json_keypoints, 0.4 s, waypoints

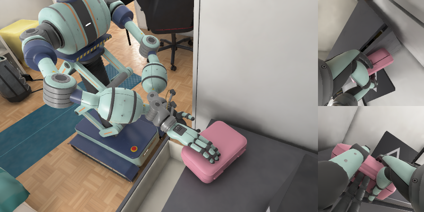R 786 -233 745, 48 -2 -88, 85 -22 47, 96, tips -2 1 122, 21 134 104, 4 138 105, -13 135 102. L 735 -167 795, 83 -27 49, -46 18 87, 47, tips 15 -17 124, 21 -73 125, 3 -85 127, -12 -77 121. Camera 923 -615 1385, -43 57 -70, 85 51 -10
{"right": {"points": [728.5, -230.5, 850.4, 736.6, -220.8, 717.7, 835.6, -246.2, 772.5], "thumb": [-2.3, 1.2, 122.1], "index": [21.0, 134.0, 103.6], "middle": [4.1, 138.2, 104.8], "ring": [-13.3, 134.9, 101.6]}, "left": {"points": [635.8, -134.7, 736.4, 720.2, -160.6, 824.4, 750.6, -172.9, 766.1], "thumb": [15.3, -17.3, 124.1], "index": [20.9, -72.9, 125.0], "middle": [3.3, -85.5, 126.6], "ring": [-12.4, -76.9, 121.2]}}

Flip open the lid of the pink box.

{"right": {"points": [731.2, -233.9, 814.0, 730.1, -222.2, 681.3, 832.9, -246.9, 728.9], "thumb": [1.1, 30.8, 124.9], "index": [20.3, 113.7, 115.4], "middle": [4.2, 108.0, 117.1], "ring": [-13.2, 116.2, 112.5]}, "left": {"points": [640.9, -136.0, 751.4, 726.5, -161.8, 836.0, 752.3, -172.6, 788.8], "thumb": [15.4, -17.4, 124.1], "index": [20.8, -75.5, 125.2], "middle": [4.9, -49.8, 115.0], "ring": [-12.4, -76.9, 121.7]}}
